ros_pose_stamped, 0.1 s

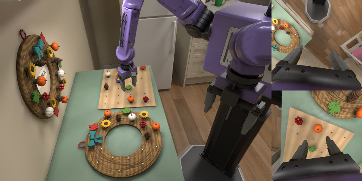R 286 -488 106, 0 0 -100, 99 -14 0, 61. L 383 54 361, 0 0 -100, 0 100 0, 94. Base. Camera 769 146 738, -49 -59 -64, -74 67 -5
right_pose: {position: {x: 0.2861, y: -0.4877, z: 0.1061}, orientation: {x: -0.754, y: -0.656, z: 0.000, w: 0.001}}
right_gripper: {position: 0.0610}
left_pose: {position: {x: 0.3830, y: 0.0543, z: 0.3614}, orientation: {x: 0.001, y: -1.000, z: 0.001, w: 0.000}}
left_gripper: {position: 0.0940}
base: {forward: 0.0000, left: 0.0000, turn_left: 0.000}

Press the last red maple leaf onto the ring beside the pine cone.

right_pose: {position: {x: 0.2376, y: -0.5350, z: 0.1059}, orientation: {x: -0.785, y: -0.620, z: 0.000, w: 0.001}}
left_pose: {position: {x: 0.3827, y: 0.0546, z: 0.3615}, orientation: {x: 0.001, y: -1.000, z: 0.000, w: 0.000}}
base: {forward: 0.0000, left: 0.0001, turn_left: 0.000}
